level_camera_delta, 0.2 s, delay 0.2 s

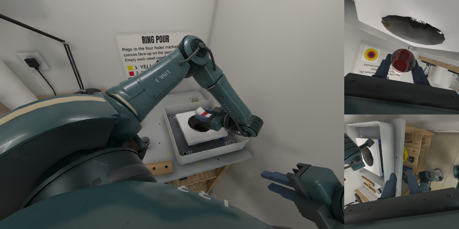R 262 335 106, -18 80 57, 46 58 -67, 26. L 139 366 412, -60 37 71, -73 11 -67, 46. Base. Head 47 42. Camera 491, 0 67 74, 100 0 0

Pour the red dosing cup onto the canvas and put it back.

L500500500500500500497 B500500500
